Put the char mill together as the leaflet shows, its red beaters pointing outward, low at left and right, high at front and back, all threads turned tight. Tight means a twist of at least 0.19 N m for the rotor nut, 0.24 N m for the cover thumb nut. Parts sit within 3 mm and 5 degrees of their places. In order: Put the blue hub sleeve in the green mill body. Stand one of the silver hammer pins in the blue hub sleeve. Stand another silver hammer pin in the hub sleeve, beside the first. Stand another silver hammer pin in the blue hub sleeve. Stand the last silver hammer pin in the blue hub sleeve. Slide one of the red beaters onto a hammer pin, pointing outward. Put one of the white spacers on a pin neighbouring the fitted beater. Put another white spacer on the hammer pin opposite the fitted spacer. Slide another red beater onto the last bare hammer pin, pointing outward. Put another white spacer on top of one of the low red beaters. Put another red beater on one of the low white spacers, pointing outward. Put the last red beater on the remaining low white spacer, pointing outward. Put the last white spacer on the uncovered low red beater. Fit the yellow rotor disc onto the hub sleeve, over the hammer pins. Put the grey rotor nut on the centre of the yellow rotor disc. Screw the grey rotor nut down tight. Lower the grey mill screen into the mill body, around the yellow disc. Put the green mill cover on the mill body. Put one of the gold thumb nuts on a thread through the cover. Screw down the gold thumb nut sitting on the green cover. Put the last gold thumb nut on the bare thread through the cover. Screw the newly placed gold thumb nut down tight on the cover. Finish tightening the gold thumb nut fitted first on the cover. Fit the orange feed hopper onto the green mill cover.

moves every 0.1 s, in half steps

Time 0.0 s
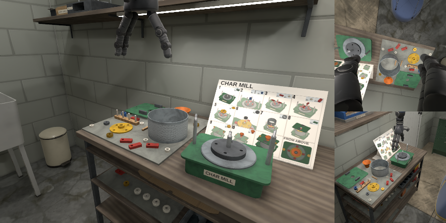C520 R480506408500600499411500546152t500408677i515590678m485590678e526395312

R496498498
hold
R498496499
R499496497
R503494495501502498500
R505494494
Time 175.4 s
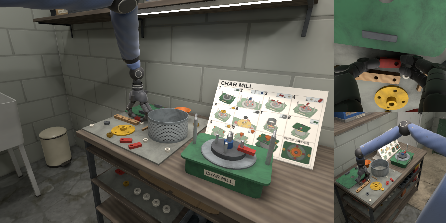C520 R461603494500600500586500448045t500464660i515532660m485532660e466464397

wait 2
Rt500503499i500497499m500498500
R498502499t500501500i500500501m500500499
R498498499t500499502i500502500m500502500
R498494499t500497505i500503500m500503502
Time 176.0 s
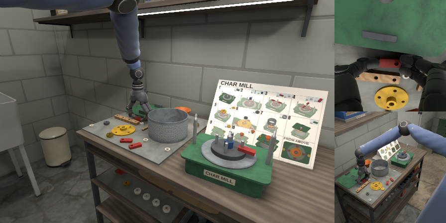C520 R461603494500600500586500448047t500463661i515532661m485533659e466464397

R498490499t500497506i500505502m500504505
R496486500t500495508i500506508m500505508
R496478500t500496505i500505508m500505508
R496474500t500496503i500504506m500504505
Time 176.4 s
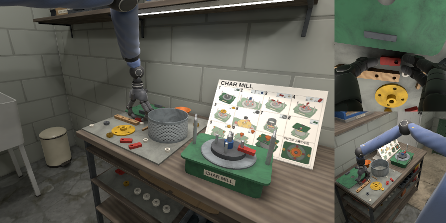C520 R461600494500600500586500448059t500458669i515539667m485539667e466462397

R498480499t500499500
Rt500498500
Rt500502498
hold
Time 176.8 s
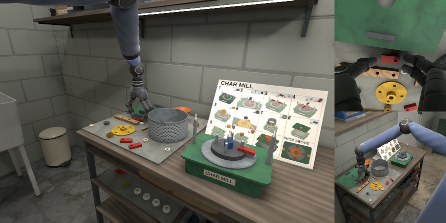C520 R461598494500600500586500448063t500456670i515541669m485541669e466461396

Rt500504497i500495494m500496494
R496492498t500512490i500488491m500488491
R498486495i500488492m500488492
R501476489500502500500i500490496m500490496
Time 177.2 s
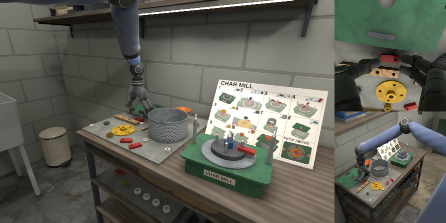C520 R461597494500600500586500448041t500467661i515531662m485531662e467460395

R503468481500504500500t500503498i500493499m500493499
R504454473500504500500
R506444465500506500500t500502500e517462470
R508440453500508500500t500503500
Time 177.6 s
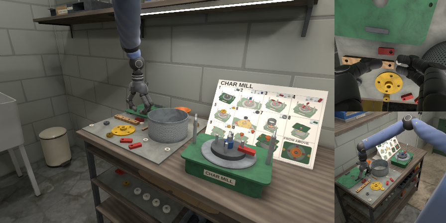C520 R463588488500600501584500445032t500470659i515524660m485525660e471453389

R511440443497510501500t500499500i500500499m500499499
R514442431497512501500t500503500m500500499
R516444423499514502500
R519454413499516502500m500501500
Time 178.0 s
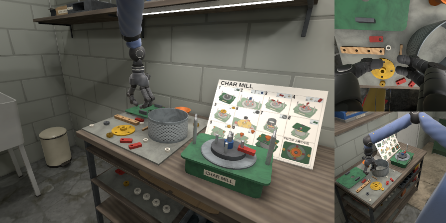C520 R466576473500600501579500438029t500473659i515524660m485524660e478443374

R520464410497516501500t500501500
R520478410497516501500
R519490409497516501500e532494422
R516506414499514502500e529502428
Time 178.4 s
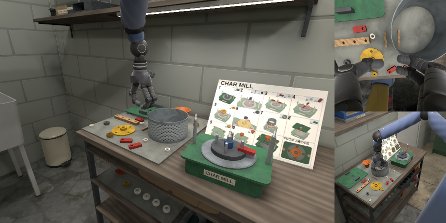C520 R471571453500600500570500429028t500474659i515524660m485525660e487439355

R516516423500512500500
R514526436498512499500
R510536449497510501500
R507546463497506501500
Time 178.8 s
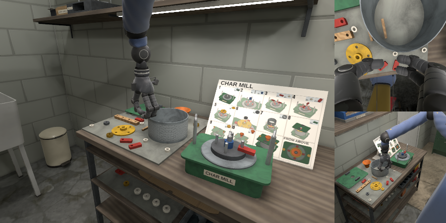C520 R475577439500600500564500423028t500474659i515524660m485525660e492442343

R504554473500504500500
R502558483
R499560488500502500500
R498552495
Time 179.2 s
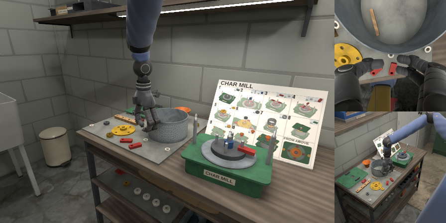C520 R476590434500600500562500422028t500474659i515524660m485525660e494451341

R496544498e501530516
R497534501
R497526501
R496516498
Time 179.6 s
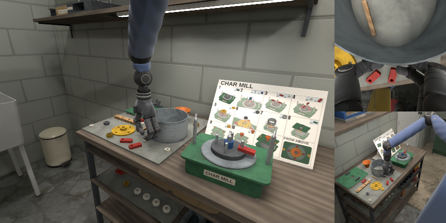C520 R476599434500600500562500422028t500474659i515524660m485525660e495456343

R497508501
R497502501
hold
hold
hold
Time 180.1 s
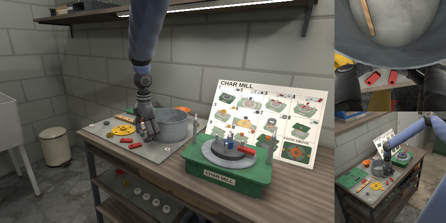C520 R476600434500600500562500422028t500474659i515524660m485525660e495457344

hold
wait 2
R498480499
R497462501
R497442501
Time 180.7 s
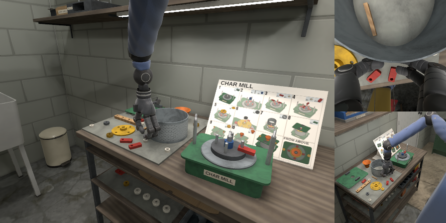C520 R476595434500600500562500422028t500474659i515524660m485525660e495454342

R496432500
R497436501
R497448501
R498472499
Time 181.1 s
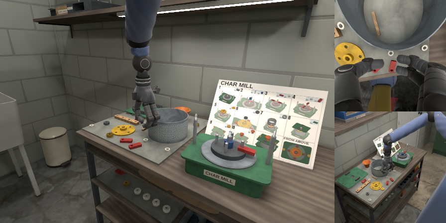C520 R476583434500600501562501422028t500474659i515524660m485525660e494447339

hold
R497498501
hold
hold
hold
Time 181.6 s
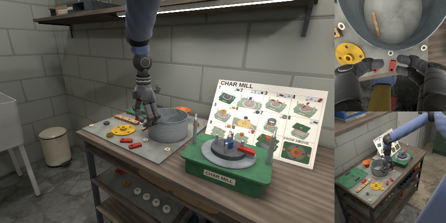C520 R476583434500600500562500422028t500474659i515524660m485525660e494446339

R496510500
R497526501e499514511
R497544501e501528516
R497554501e504540515
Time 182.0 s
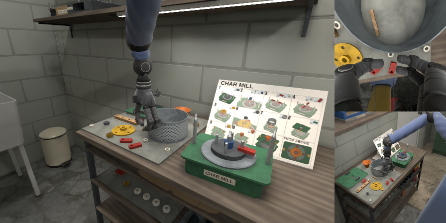C520 R476589434500600500562500422028t500474659i515524660m485525660e494449341

R497556501
R496552498
R498538499
R496530498
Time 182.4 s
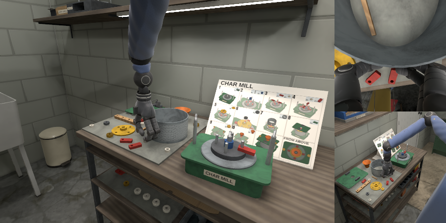C520 R476600434499600500562500422028t500474659i515524660m485525660e495457344

R498520499
R498514499
R497508501
hold
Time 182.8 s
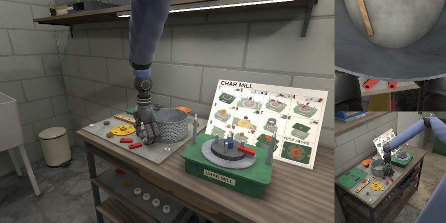C520 R476604434499600500562500422028t500474659i515524660m485525660e495459344

hold
hold
Rt500505500i500496501m500496501
hold
Ri500495500m500495500
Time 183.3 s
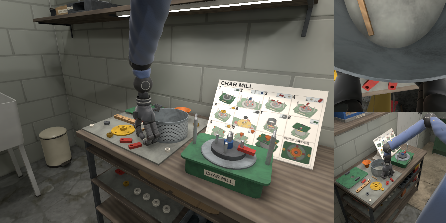C520 R476604434500600500562500422021t500478659i515521660m485522660e495459344

Rt500503500i500495500m500495500
Rt500503500i500495500m500495500
R498498499t500503500i500495500m500495500
Rt500503500i500495500m500495500
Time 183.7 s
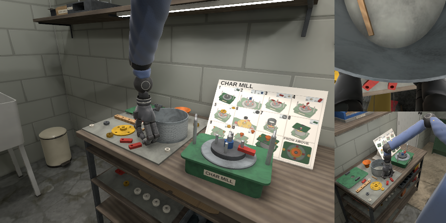C520 R476604434500600500562500422013t500481659i515516660m485516660e495459344

Rt500499500i500499500m500495500
Rm500498500
Rt500502499i500498499m500499499
Rt500505498i500497498m500499498
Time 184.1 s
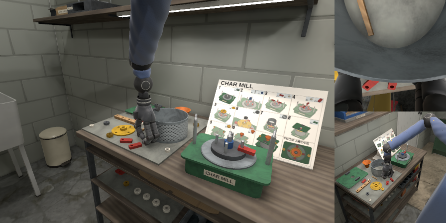C520 R476604434500600500562500422012t500480659i515515661m485514660e495459344

hold
R497494501i500496498m500497498
R498490499m500497499
R499480497
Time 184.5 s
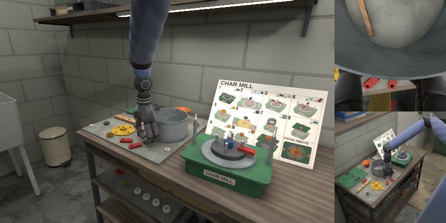C520 R476603434500600500562500422010t500482658i515515660m485514660e495459344

R502468496
R507454495
R512444490
R519436485e500460473
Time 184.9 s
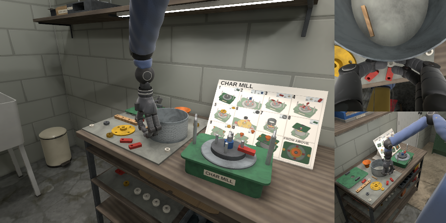C520 R479593432500600500562501422010t500482658i515515660m485514660e495454340

R528430476
R540422469498500499500
R548420461
R556422454i500496498m500497498
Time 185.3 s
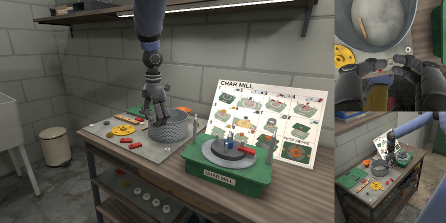C520 R489577425500600500562500422010t500482658i515515660m485514660e495443329

R563428449t500504498i500495498m500496498
R570434445e497466438
R575438444498498499500e496468440
R576444442i500496498m500497498e497476443
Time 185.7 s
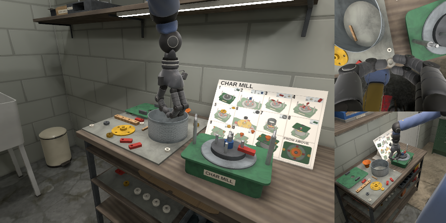C520 R505563413500600501563500422010t500482658i515515660m485514660e495435314

R575454439e498486445
R577466440i500495497m500496498e497490452
R576478442i500496498m500497499
R576492442498498499500t500503499
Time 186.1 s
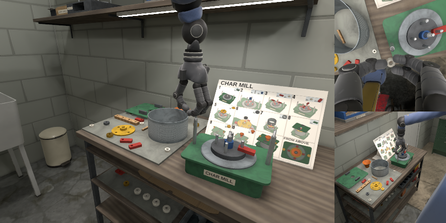C520 R522557400500600500563500422010t500482658i515515660m485514660e494432302

R573508443496498498500
R571522444497500496500e512544470
R565534445497500496500m500497498e515554474
R558538451497500496500t500504498
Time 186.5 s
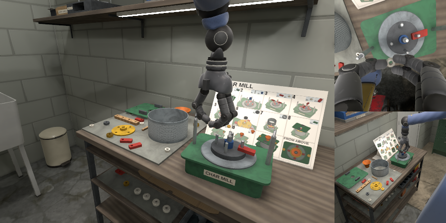C520 R538563388500600499564499423010t500482659i515515660m485514660e496439295

R548534461497498496500i500495498m500496498
R538530470497498496500
R528524476i500496498m500497498
R520518483t500503499
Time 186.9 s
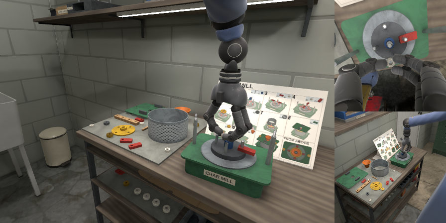C520 R546570381501600497564497423010t500482659i515515661m485514660e497443294

R512510490
R504504496
R499498497499500497500
hold
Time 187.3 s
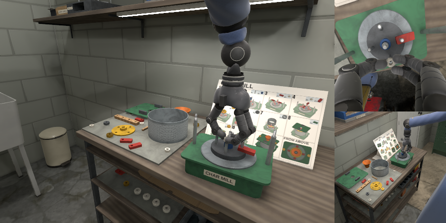C520 R548572380502600497564496423010t500482659i515515661m485514660e498444293

R497496501
hold
hold
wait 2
R493500501499500497500
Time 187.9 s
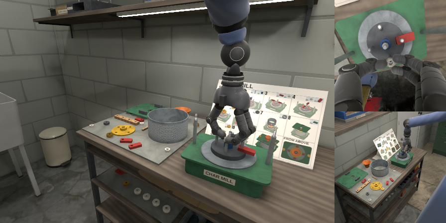C520 R548572380502600497564496423010t500482659i515515661m485514660e498444293

R493504501498500495500
R493510501497500496500
R496514500e506526505
R496522498e509540500
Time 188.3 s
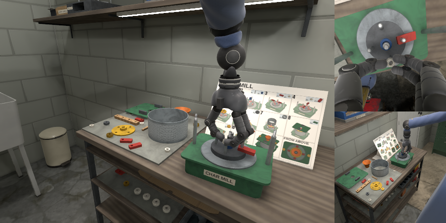C520 R547574381505600496564494424010t500482659i515515661m485514660e498446294

R496528498e508538502
R497530501
R497530501
R497520501
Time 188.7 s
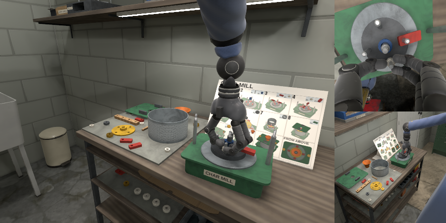C520 R548581380504600495564494424010t500482659i515515660m485514660e499452294

R496510500
hold
Rt500504498i500495498
hold
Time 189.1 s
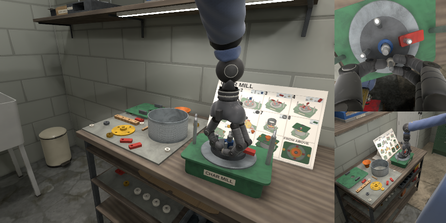C520 R547583380505600496564494424010t500482659i515515660m485514660e499453294

hold
Rt500502499i500497499m500498500
Rt500500501i500499500m500499500
Rt500498500i500502500m500502500
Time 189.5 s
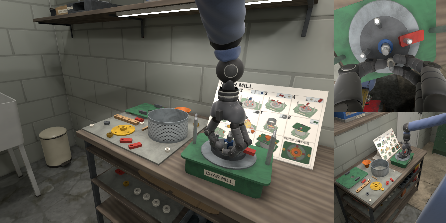C520 R547583380505600496564494424011t500481659i515515660m485514660e499453294

Rt500497500i500503500m500503500
Rt500496500i500504500m500505500
Rt500493500i500509500m500509500
Rt500492500m500508500
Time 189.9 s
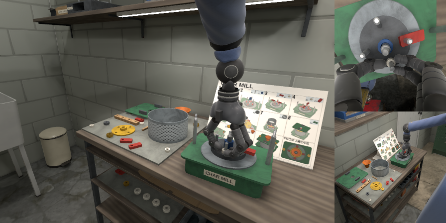C520 R547583380504600496564494424019t500477659i515520660m485519660e499453294

R497496501t500493500i500505500
Rt500495501
Rt500498500
hold
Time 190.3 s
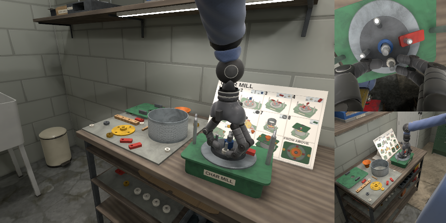C520 R547583380504600496564494424031t500471658i515525660m485524660e499453294

hold
R497494501t500501500
R497490501t500502500
R496484500t500503500
R496478500500502500500
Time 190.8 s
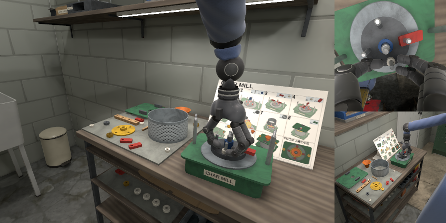C520 R547581380505600496564494423029t500473658i515525660m485524660e499452294

R491470504500506500500
R487462509502512501500
R479454514504518502500
R473448518504526502500
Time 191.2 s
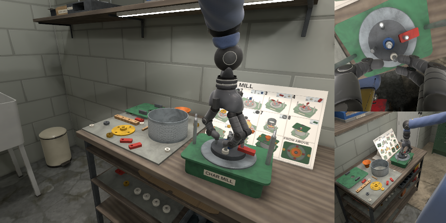C520 R544573383504600497555496417028t500474658i515525660m485524660e499450292

R466444523504534502500
R459442529504540504500
R451444536504548504500e497486505
R445444539503554504500
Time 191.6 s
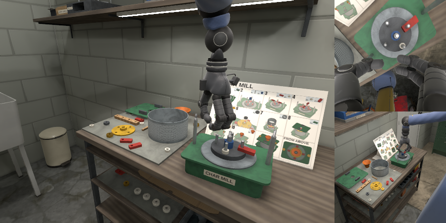C520 R535561389501600500525499403028t500474658i515525660m485524660e498446291

R440452544503558504500e496478521
R441468542501558503500e495470529
R444488541499556502500e499488529
R447506539499554502500e505514530
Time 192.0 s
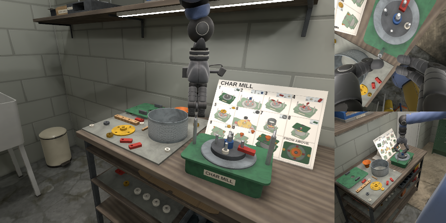C520 R523556398500600500482500402028t500474658i515525660m485524660e497441296

R448530537502552501500e508528529
R451546536502550501500
R452566534502548501500
R454584533500546500500
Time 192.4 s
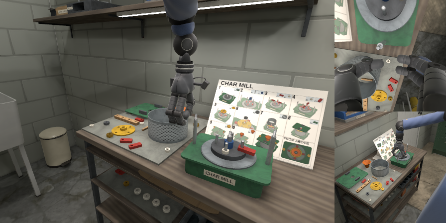C520 R513569406500600500447500415028t500474658i515525660m485524660e499448303

R455594531500542500500
R459594529502538501500e510562534
R463586524502534501500e507556530
R467574522503530499500e505554525
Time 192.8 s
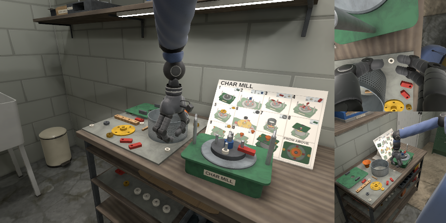C520 R505589412500600499425499434028t500474658i515525660m485524660e501460311

R473560518503526499500e504550524
R478546513500520500500e503536517
R484534510500514500500
R490522506501508498500
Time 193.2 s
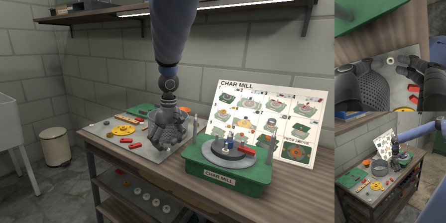C520 R501599415500600499417500445028t500474658i515525660m485524660e501468316

R495506502
R496500500
hold
hold
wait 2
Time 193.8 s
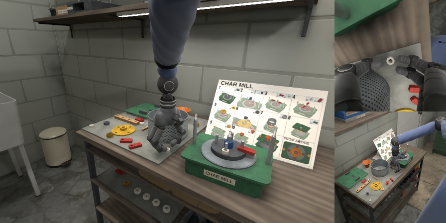C520 R501600415500600500416500445028t500474658i515525660m485524660e501469316

hold
hold
R497512501
R499524502
R499518502
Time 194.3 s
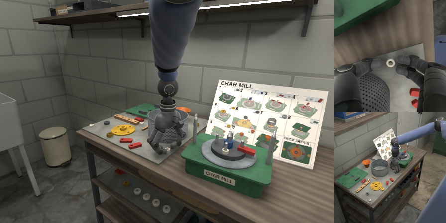C520 R501604415500600500416500445028t500474658i515525660m485524660e501471317

hold
hold
hold
hold
Rt500504500i500495499m500496500
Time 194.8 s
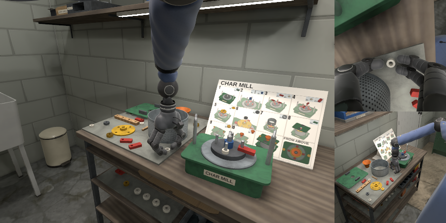C520 R501604415500600500416500445028t500474658i515525660m485524660e501471317

Rm500495500
Rt500504500i500495500
Rt500503500i500495500m500495500
Rt500503500i500495500m500495500
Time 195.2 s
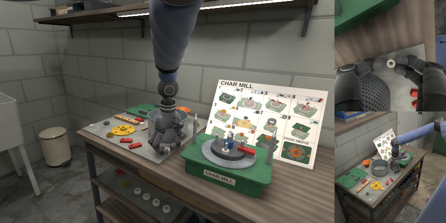C520 R501604415500600500416500445019t500478658i515519660m485519660e501471317

Rt500503500i500495500m500495500
Rt500504500i500495500m500495500
Rt500504500i500495500m500495500
Rt500499500i500500499m500500499
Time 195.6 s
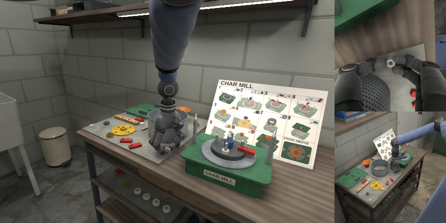C520 R501604415500600500416500445011t500481659i515514660m485514660e501471317

Rt500501499i500499499m500499499
Rt500503497i500498498m500498498
Rt500505497m500497498
Rt500504498i500497499
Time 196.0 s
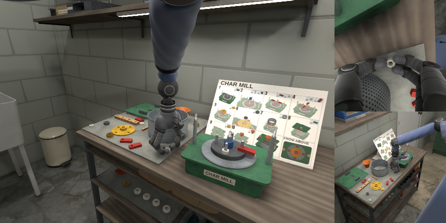C520 R501604415500600500416500445010t500481658i515514660m485514660e501471317

R498492499500502500500t500504499i500496499m500496499
R499486497
R504474497500504500500i500495498
R508462497500506500500t500504499m500495498
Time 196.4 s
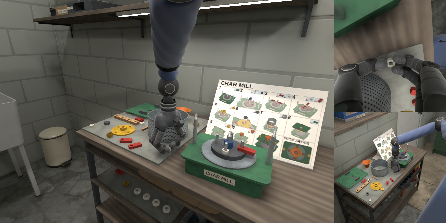C520 R502601415500600500415500447009t500482658i515514660m485514660e501470316

R513448496500508500500
R519436494500512500500e499468484
R523420494500514500500
R526408493499516502500
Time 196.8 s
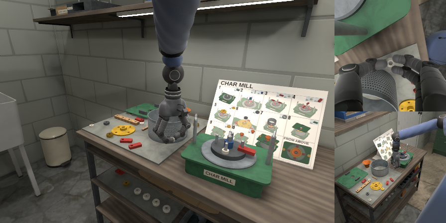C520 R506588413500600501411501454009t500482658i515514660m485514660e501463312

R530400490499518502500
R534394490498520499500e493446483
R537398489498522499500e487422496
R538404490498524499500e480406504
